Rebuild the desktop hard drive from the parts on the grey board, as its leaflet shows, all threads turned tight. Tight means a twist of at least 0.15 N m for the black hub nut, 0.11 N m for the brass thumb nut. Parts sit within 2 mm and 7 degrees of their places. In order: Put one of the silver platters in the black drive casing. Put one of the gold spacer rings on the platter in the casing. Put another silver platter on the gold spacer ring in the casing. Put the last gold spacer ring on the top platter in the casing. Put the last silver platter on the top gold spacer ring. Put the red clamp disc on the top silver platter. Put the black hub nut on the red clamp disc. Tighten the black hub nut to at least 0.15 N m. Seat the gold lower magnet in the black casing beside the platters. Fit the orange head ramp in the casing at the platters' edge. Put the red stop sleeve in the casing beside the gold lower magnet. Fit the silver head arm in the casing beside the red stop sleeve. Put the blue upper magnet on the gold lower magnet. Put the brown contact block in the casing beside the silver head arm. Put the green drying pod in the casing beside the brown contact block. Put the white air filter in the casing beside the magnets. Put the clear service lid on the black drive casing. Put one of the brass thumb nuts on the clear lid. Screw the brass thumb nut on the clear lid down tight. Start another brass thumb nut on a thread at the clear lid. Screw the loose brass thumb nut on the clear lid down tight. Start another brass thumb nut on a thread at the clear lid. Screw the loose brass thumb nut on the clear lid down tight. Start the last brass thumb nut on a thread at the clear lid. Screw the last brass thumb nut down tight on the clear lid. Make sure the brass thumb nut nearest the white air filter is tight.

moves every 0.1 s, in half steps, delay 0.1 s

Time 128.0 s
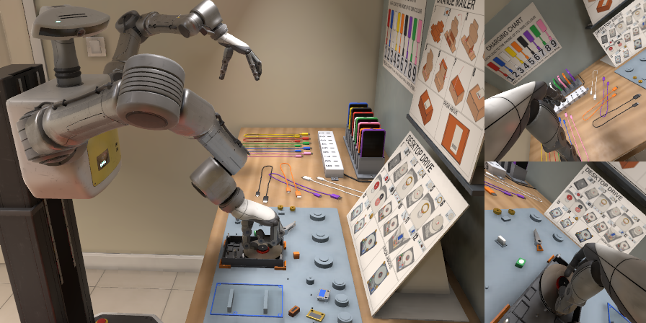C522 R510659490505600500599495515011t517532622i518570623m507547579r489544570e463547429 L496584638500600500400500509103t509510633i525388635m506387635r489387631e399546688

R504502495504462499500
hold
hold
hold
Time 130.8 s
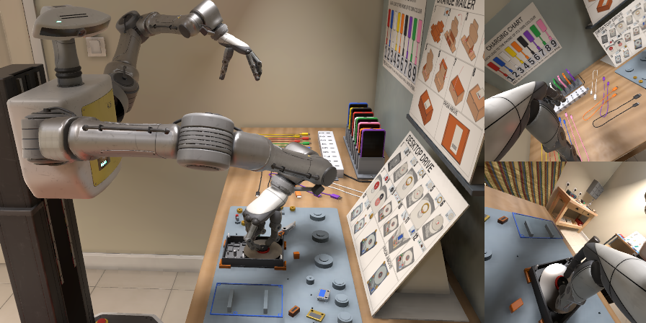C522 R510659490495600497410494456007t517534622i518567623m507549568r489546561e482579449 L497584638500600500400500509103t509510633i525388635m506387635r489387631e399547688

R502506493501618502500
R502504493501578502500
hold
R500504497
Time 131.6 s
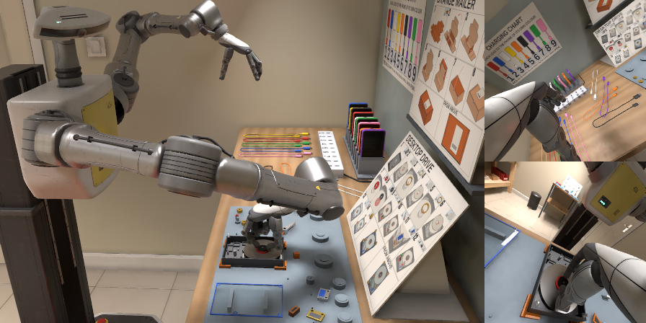C522 R510659490494600502406494534008t517534622i518567623m507549568r489546561e476584435 L497584638500600500400500509103t509510633i525388635m506387635r489387631e399547688

R501504494501572502500t503522491i504481490
Rt502522491
Rt503523491i504479488r500500499
Rt503523491i499479488m500501499
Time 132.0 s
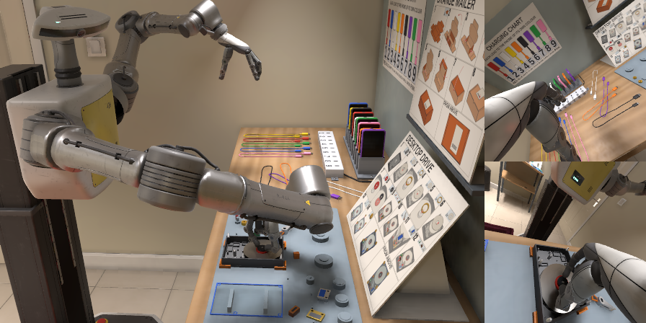C522 R510659490495600504428494569006t517535622i523566624m507548569r489546561e470585426 L496584638500600500400500509103t509510633i525388635m506387635r489387631e399547688

R500506497500510500500t503524490
R500506497500550500500t503524490
R500506497500586500500
R501506494503572500500
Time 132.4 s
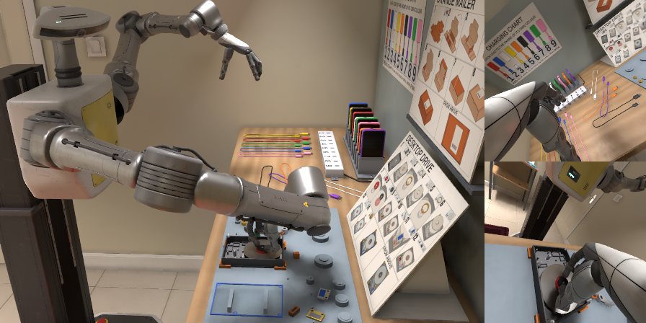C522 R510659490496600504438495578007t517535622i521567624m507549568r489546561e467584423 L497584638500600500400500509103t509510633i525388635m506387635r489387631e399547688

hold
R502506499
hold
R502506499500506500500
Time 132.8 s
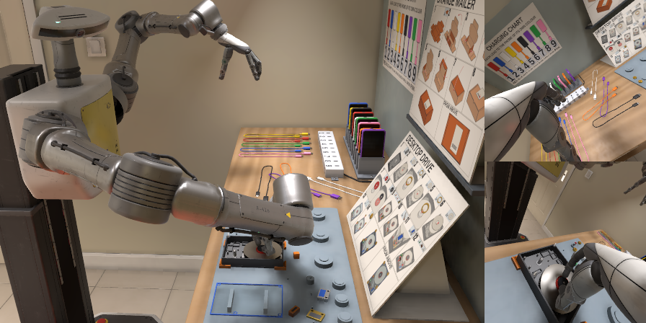C522 R510659489497600505464494593007t517534622i521567624m507549568r489546561e461584416 L496584638500600500400500509103t509510633i525388635m506387635r489387631e399547688

R502506499500526500500e484482485
R502506499500546500500 Le479490496
R500506497500538500500
hold
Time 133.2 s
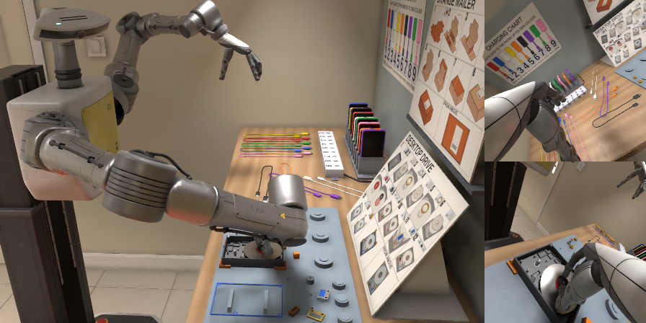C522 R510659489498600505479495598007t517534622i522567624m507549568r489546561e458582413 L497584638500600500400500509103t509510633i525388635m506387635r489387631e399547688

hold
hold
Rt504519493i500482490
Rt501507498i499494497
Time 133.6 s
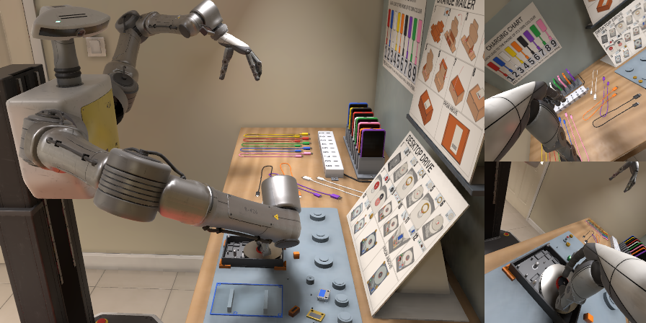C522 R510659489499600505485495599008t517534623i521567624m507549568r489546561e457581412 L497584638500600500400500509103t509510633i525388635m506387635r489387631e399546688

R504506499t500499500i501500500
Ri502501500
Rt500499500
Rt500499500i501502500
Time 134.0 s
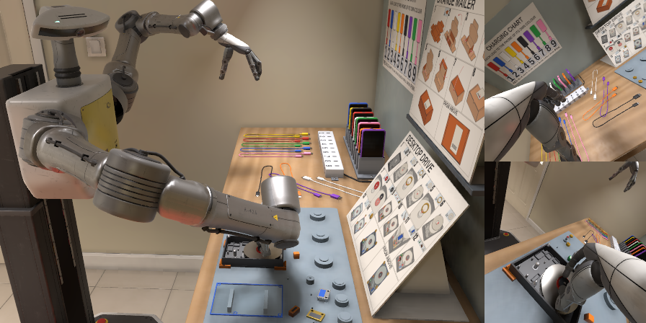C522 R510659489499600505486495599009t517533622i521567624m507549568r489546561e457581412 L497584638500600500400500509103t509510633i525388635m506387635r489387631e399546688

Rt499496500i500504500
Rt499495500
Ri500503500
Rt500499500
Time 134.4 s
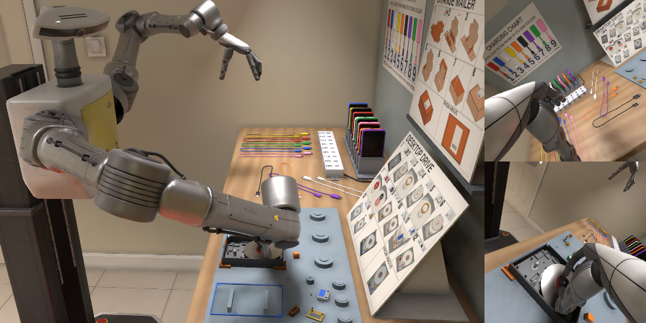C522 R510659489499600505486495599014t516530622i521571624m507549568r489546561e457581412 L497584638500600500400500509103t509510633i525388635m506387635r489387631e399546688

Ri499500500m500499504r500499504
R502498496t500501500i497500500m500499506r500499506
R504492492500496500500t500501500i497499500m500500506r500499506
R512488479502476499500t500501500m500500506r500499506
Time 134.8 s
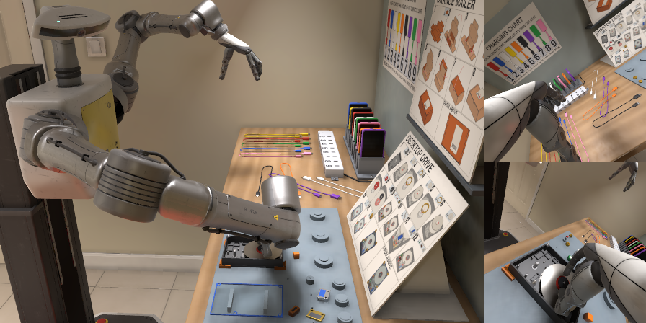C522 R510659489499600505486495599015t516529622i520572624m507548571r489545564e457581412 L497584638500600500400500509103t509510633i525388635m506387635r489387631e399546688

R518488461501454502500m500499506r500499505
R529494438500426503500t500501500m500499505r500499504
R537500422498402501500
R541504412498388501500
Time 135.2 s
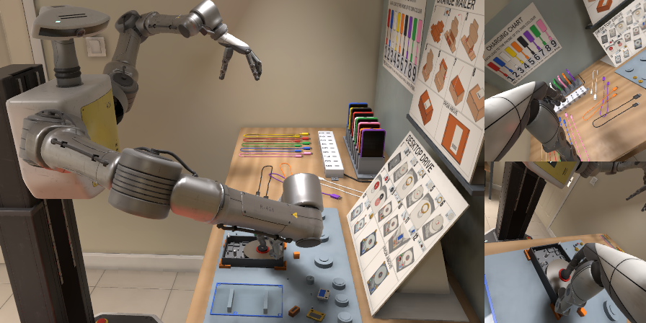C522 R513656482498600506458494590013t516530622i518571624m507547579r489544571e461582416 L496584638500600500400500509103t509510633i525388635m506387635r489387631e399546688

R542504409498384501500
R542502409497384500500
R542502409496384501500
R540502407494382499500
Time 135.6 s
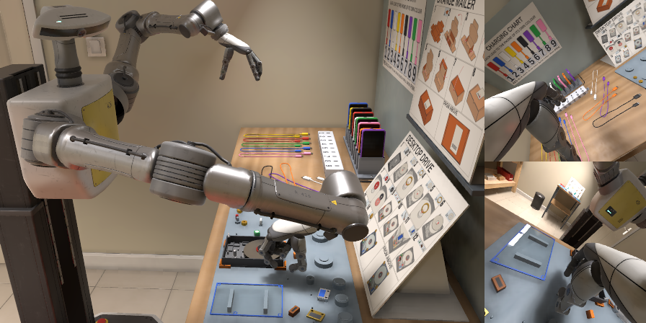C522 R521656464495600504406494533013t516530622i518571624m507547580r489544571e474585432 L497584638500600500400500509103t509510633i525388635m506387635r489387631e399546688

R540502407494384499500
R540504410494388499500e510448523
R536506418494398499500
R528506437496422501500
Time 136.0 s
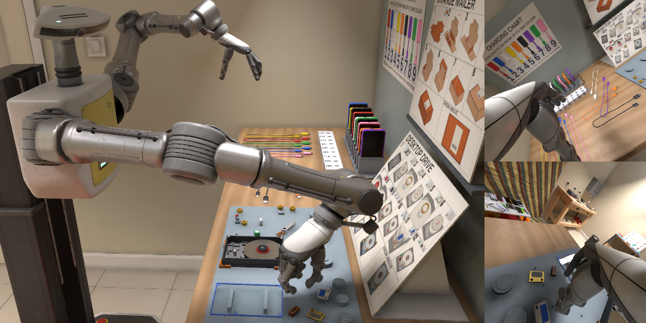C522 R529656444495600499415495447013t516530622i518571624m507547580r489544571e478579440 L497584638500600500400500509103t509510633i525388635m506387635r489387631e399546688

R519508458497450500500
R510508480497476500500
R506506491
R503504498499498498500
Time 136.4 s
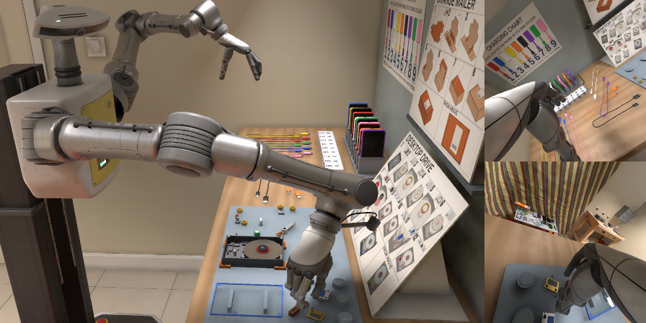C522 R532657436496600496436494424013t516530622i518571624m507547580r489544571e477574438 L497584638500600500400500509103t509510633i525388635m506387635r489387631e399546688

hold
hold
hold
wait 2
R505506496t500502500i499499500
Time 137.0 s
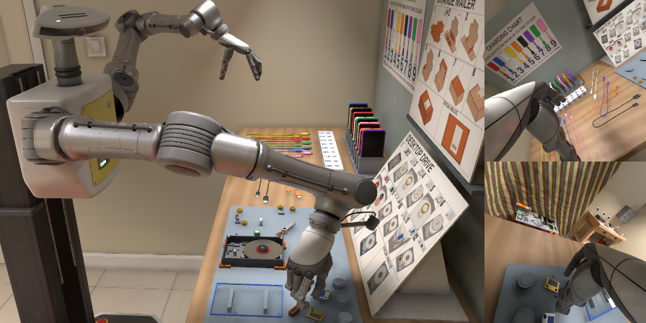C522 R532657436497600496436494423013t516530622i518571624m507547580r489544571e477574438 L497584638500600500400500509103t509510633i525388635m506387635r489387631e399546688

R508512494
R511520492t500501500
R513524490500498500500
R511526492
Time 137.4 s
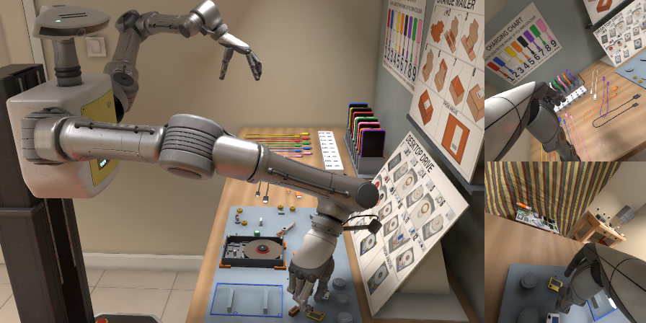C522 R533659435496600496436494423011t517532622i518571624m507547580r489544571e477576439 L497584638500600500400500509103t509510633i525388635m506387635r489387631e399546688

R508526494
R505522496
R503518498
hold
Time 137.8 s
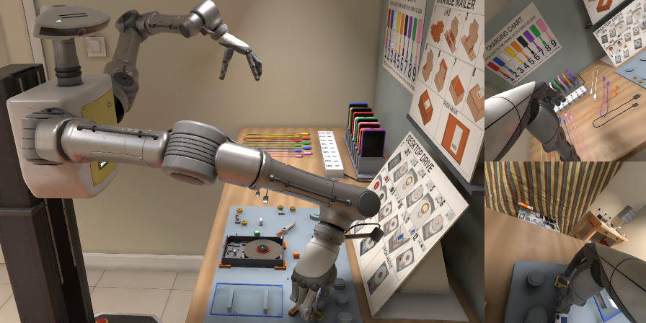C522 R534663435496600495437494423011t517531622i518571624m507547580r489544571e478579440 L497584638500600500400500509103t509510633i525388635m506387635r489387631e399546688

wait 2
Rt500502500i500497500
Rt501505500i501494500
Rt501505500i501494499
Rt501505500i501494499
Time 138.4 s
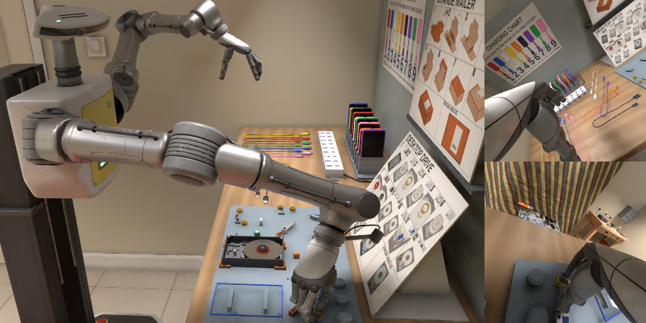C522 R534664435497600495437494423010t517532622i518570624m507547580r489544571e478579440 L497584638500600500400500509103t509510633i525388635m506387635r489387631e399546688

Rt500503499i500496498
Rt501505498i501494497m500500498r500500498
Rm500500497r500500497
R503502498t500506498m500500497r500500497
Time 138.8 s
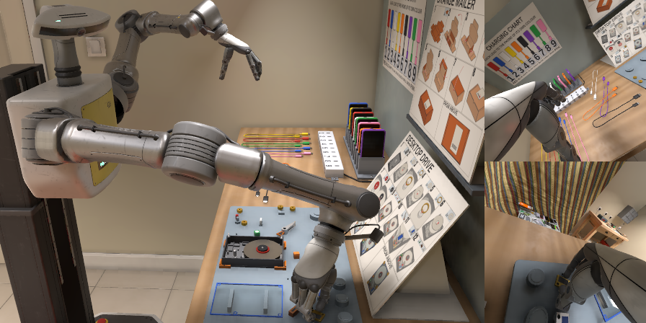C522 R534664435497600495437494423006t517535623i518567625m507547580r489544571e478579440 L497584638500600500400500509103t509510633i525388635m506387635r489387631e399546688

R502494499i501493497m500500497r500500497
R500480503501506502500t500507498i501492497m500500497r500501497
R492464509501518502500t501509497i502491496m500500497
R481450522500538500500
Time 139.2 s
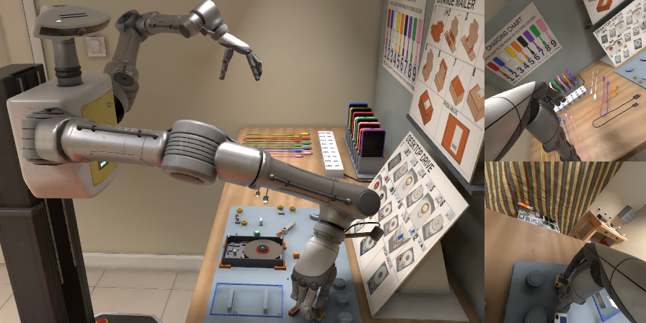C522 R534662435496600496436494424006t517534622i518567624m507547575r489544567e478578440 L497584638500600500400500509103t509510633i525388635m506387635r489387631e399546688

R469444536500558500500t501510497i502490496m500500497r500501498
R457458550500580503500t501511496i501489495r500501497e497484500
R449476558501594504500t501512496i501488495m500501497e490494487
R442492563502604503500t501513496i501487494r500500498e481502464
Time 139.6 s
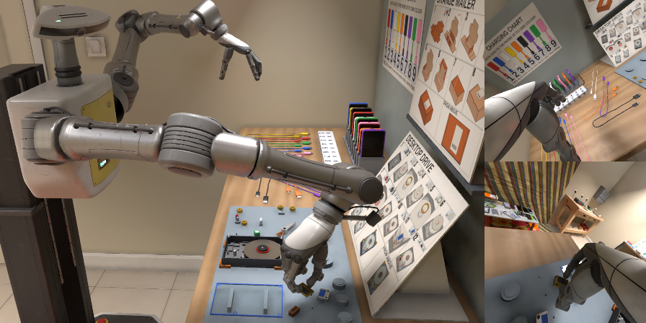C522 R528651442496600497412495453006t517535623i519567624m507547572r489545564e477574439 L496584638500600500400500509103t509510633i525388635m506387635r489387631e399546688

R439500566502608503500t501514495i502486493m500501498
R436504565502610503500t502514495i503485493r500501498
R436502565505610504500t502515495m500500498
R435502566505610504500t502515495
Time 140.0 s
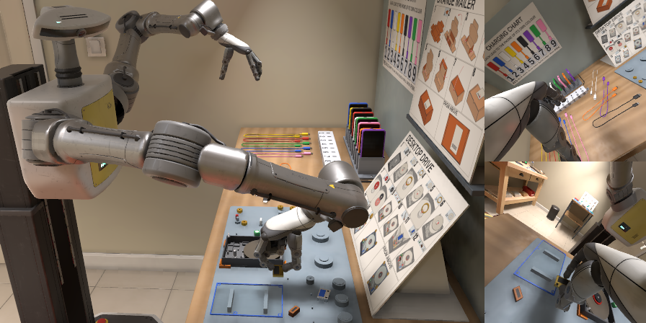C522 R515650456494600500403494525007t517535623i518567624m507548570r489546562e471575428 L497584638500600500400500509103t509510633i525388635m506387635r489387631e399547688

R438502567507610502500t502515494
R436504568506610501500t501515494
R438508567506608501500t501515494
R441520562507600500500t501515494
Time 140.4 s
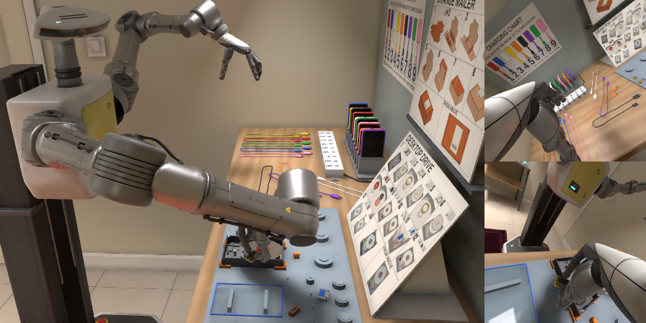C522 R502650470496600504448494585006t517535623i519567625m507548568r489547561e453573409 L497584638500600500400500509103t509510633i525388635m506387635r489387631e399547688

R451532552507586500500t501515494r500500499
R466534535507560500500t501515494
R482528519506534498500t501514494
R493518508504516499500t502514494
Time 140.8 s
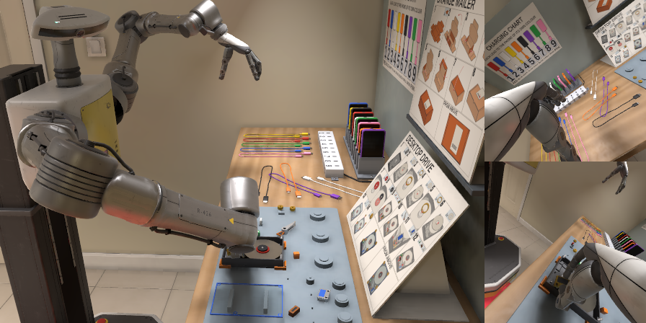C522 R493654481499600507500493600006t517535623i519567625m507548568r489547560e438572400 L496584638500600500400500509103t509510633i525388635m506387635r489387631e399547688

Rt502514494
Rt502514495
hold
hold
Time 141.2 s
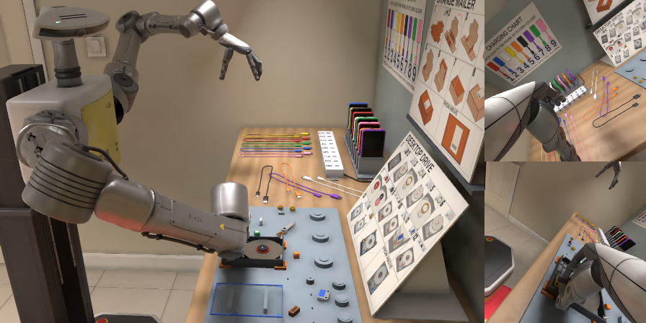C522 R491656483500600509511491599006t517535622i519567625m507548568r489547560e437573399 L497584638500600500400500509103t509510633i525388635m506387635r489387631e399547688

hold
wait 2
R503504498500504500500
R503506498500508500500
R502506499500512500500
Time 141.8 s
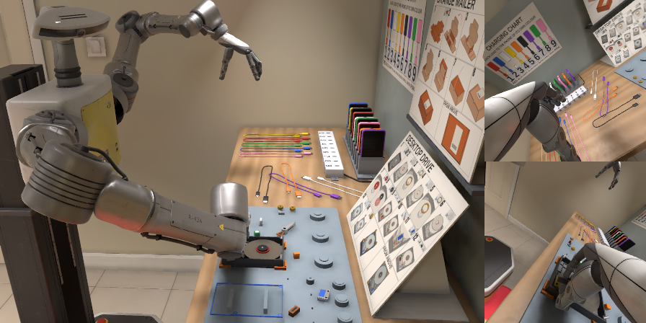C522 R491657483501600509512491599006t517535622i519567625m507548568r489547560e437573399 L497584638500600500400500509103t509510633i525388635m506387635r489387631e399547688

R502508499500514500500
R503508498
R503510498500506500500
R503510498
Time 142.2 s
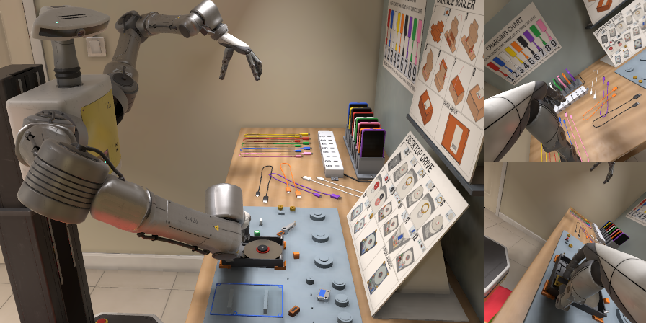C522 R491657483501600509519491598006t517535622i519567625m507548568r489547560e436572399 L497584638500600500400500509103t509510633i525388635m506387635r489387631e399547688

hold
R503506498
R502506499
hold
R500506497
hold
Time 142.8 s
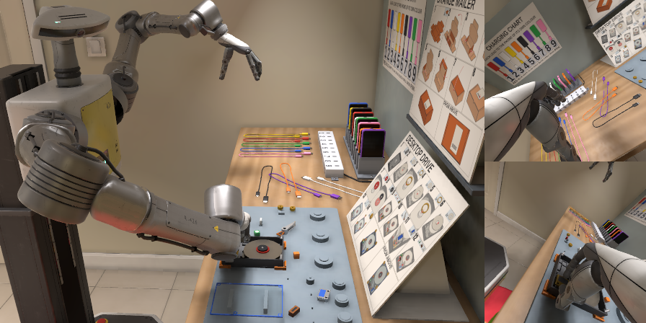C522 R491658483501600508521491597006t517535622i519567625m507548568r489547560e436573399 L497584638500600500400500509103t509510633i525388635m506387635r489387631e399547688

R502506496
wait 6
Rt501507498i501492496
Rt500499500i500499500
Ri500501500
Ri500501500
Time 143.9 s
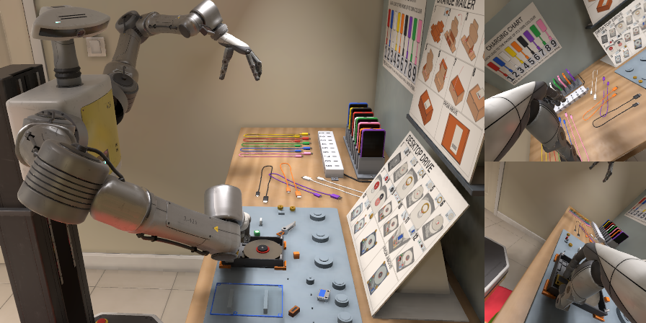C522 R491658483501600509521491597006t517535622i519567625m507548568r489547560e436573399 L497584638500600500400500509103t509510633i525388635m506387635r489387631e399547688

Rt500498501i500502500
Rt500497501
Rt499495501i500503500
Rt499494501
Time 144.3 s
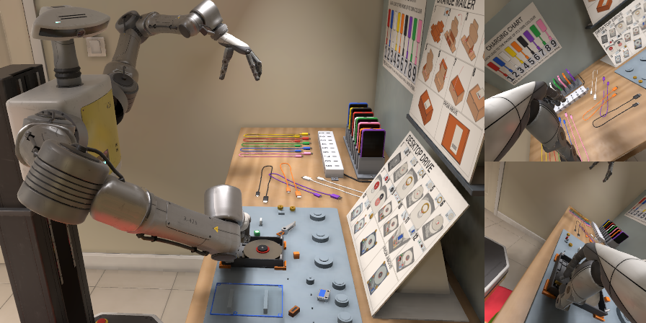C522 R491658483501600508521491597007t517535622i519569625m507548568r489547560e436573399 L497584638500600500400500509103t509510633i525388635m506387635r489387631e399547688

hold
R503506498t499495501
R503502498t499495501
R503496498
R505482496
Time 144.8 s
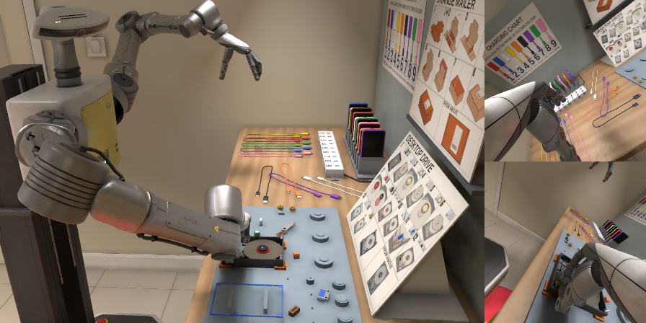C522 R492658483501600508521491597012t517531622i519571625m507548568r489547560e436573399 L497584638500600500400500509103t509510633i525388635m506387635r489387631e399547688

R508464497t500501500m500499502r500499502
R512456496t500503500i499499499m500499506r500499506
R514462495m500500506r500499506
R512478496t500503500m500500507r500499506
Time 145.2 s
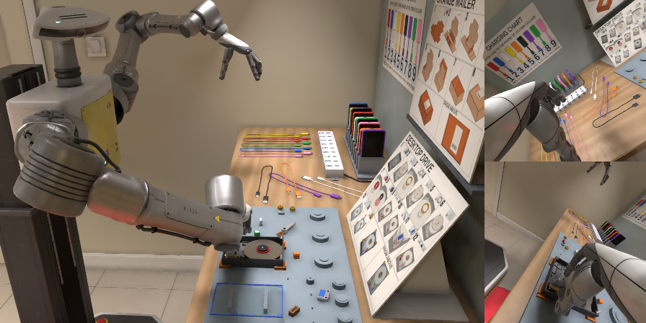C522 R493651483502600509521491597014t516529622i518571625m507547570r489546562e434569399 L497584638500600500400500509103t509510633i525388635m506387635r489387631e399547688

R508492497m500500506r500499505
Ri500499500m500500505r500498505
hold
hold
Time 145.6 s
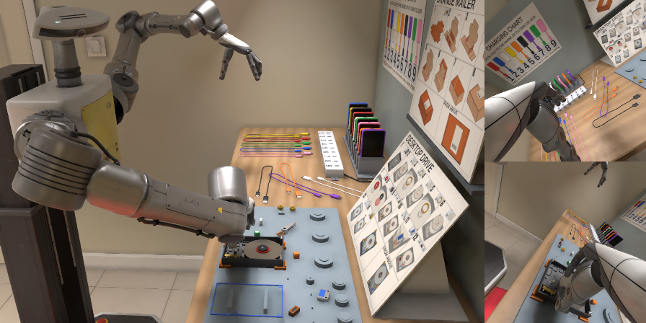C522 R494648482501600509521491597011t517532623i518570624m507547578r489544570e434568399 L497584638500600500400500509103t509510633i525388635m506387635r489387631e399547688

Rm500500501
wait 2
R503502498500488500500t500497500i500502500
R502502499500472500500t499495500i499505500
R500502500500446500500i499505499e540502520
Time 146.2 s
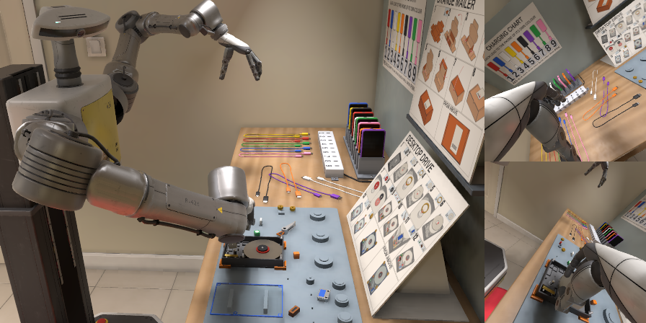C522 R494648482501600509518491598011t517532623i518570624m507547580r489543571e435568399 L497584638500600500400500509103t509510633i525388635m506387635r489387631e399547688

R500502500497424500500
R500502503497406500500
R498504504497396500500
R498508504497392500500
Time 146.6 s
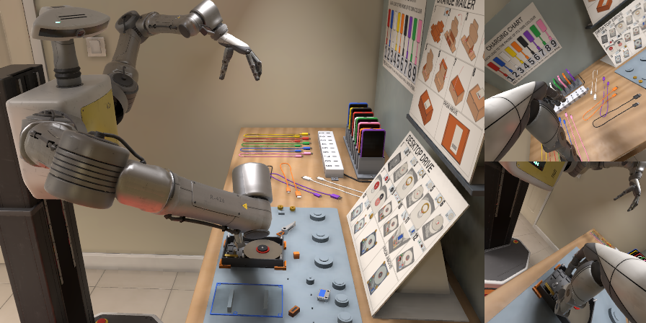C522 R493648483499600508478492597017t516527623i517575623m507547580r489543571e445570405 L497584638500600500400500509103t509510633i525388635m506387635r489387631e399547688

R498512504496392501500
R498518504496398501500e583498580
R498522504497408500500
R498522501497432500500
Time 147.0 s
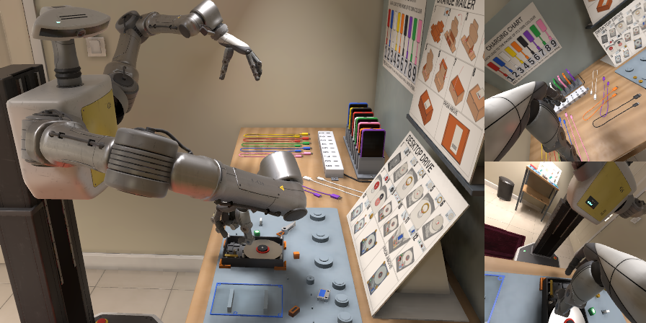C522 R492649484495600504413494549018t516527623i517575623m507547580r489543571e462573418 L497584638500600500400500509103t509510633i525388635m506387635r489387631e399547688

R500518500497458500500
R500510497497480500500
hold
hold
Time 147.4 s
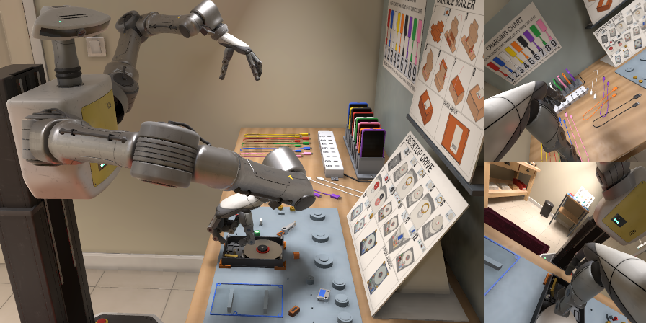C522 R492652484495600502402495517018t516527623i517575623m507547580r489543571e468573425 L497584638500600500400500509103t509510633i525388635m506387635r489387631e399547688

hold
hold
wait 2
R503504498494498502500
R503506498488496507500
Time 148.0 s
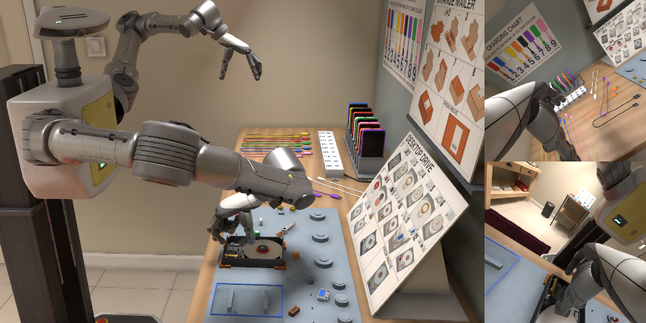C522 R492652484495600501401495516018t516527623i517575623m507547580r489543571e468573425 L497584638500600500400500509103t509510633i525388635m506387635r489387631e399547688

R503508498478492511500
R502510499472490513500
R503510500468488514500
R502510499468490511500
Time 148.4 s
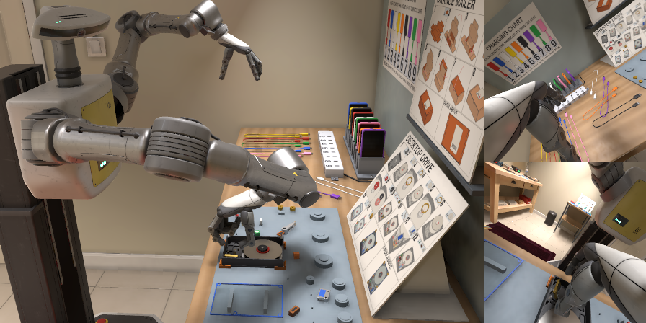C522 R491653483488598487401490512018t516527623i517575623m507547580r489543571e473574433 L497584638500600500400500509103t509510633i525388635m506387635r489387631e399547688

R502514499474492509500
R500520497485494506500
R502524496492496503500
R503522498
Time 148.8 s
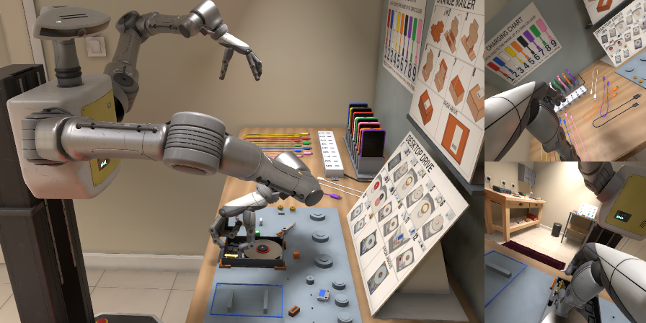C522 R491655483483594469402485509018t516527623i517575623m507547580r489543571e479575442 L497584638500600500400500509103t509510633i525388635m506387635r489387631e399547688

R502516499
R502512499
hold
hold
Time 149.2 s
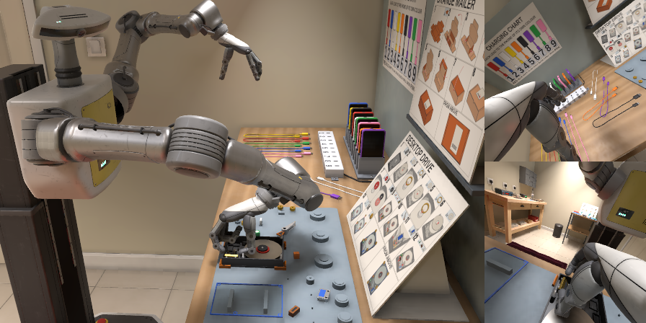C522 R491658483483593468402485508018t516527623i517575623m507547580r489543571e480577443 L497584638500600500400500509103t509510633i525388635m506387635r489387631e399547688

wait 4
R502504499t500501499
Rt500505499i500497499m500500499r500500499
R499506498t500501500i500499500m499500500r500501500
R500506497t500502500i500498500
